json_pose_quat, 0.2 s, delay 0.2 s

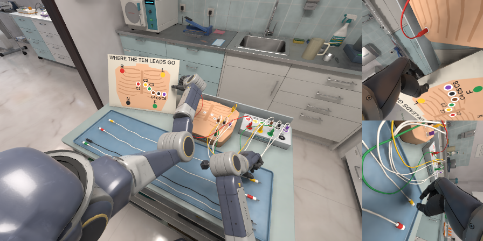R 469 -85 56, 3 -60 -80, 100 5 0, 3, tips 15 34 124, 16 60 125, 6 44 74, -10 40 66, -21 39 60. L 752 394 144, 10 94 -33, -90 23 37, 7, tips 15 -30 124, 15 -61 126, 6 -43 74, -10 -40 66, -21 -39 59. Base. Camera 107 37 617, 63 31 -71, 45 -90 0
{"right": {"position": [0.469, -0.085, 0.056], "rotation": [0.231, 0.653, 0.687, -0.220], "gripper": 0.003, "thumb": [0.015, 0.034, 0.124], "index": [0.016, 0.060, 0.125], "middle": [0.006, 0.044, 0.074], "ring": [-0.010, 0.040, 0.066], "little": [-0.021, 0.039, 0.060]}, "left": {"position": [0.752, 0.394, 0.144], "rotation": [0.344, -0.414, 0.704, 0.464], "gripper": 0.007, "thumb": [0.015, -0.030, 0.124], "index": [0.015, -0.061, 0.126], "middle": [0.006, -0.043, 0.074], "ring": [-0.010, -0.040, 0.066], "little": [-0.021, -0.039, 0.059]}, "base": [0.000, 0.000, 0.000]}

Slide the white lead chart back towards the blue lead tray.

{"right": {"index": [0.016, 0.059, 0.125]}, "left": {"gripper": 0.000, "thumb": [0.015, -0.036, 0.124], "index": [0.016, -0.053, 0.126], "middle": [0.006, -0.044, 0.074], "ring": [-0.010, -0.040, 0.067]}}
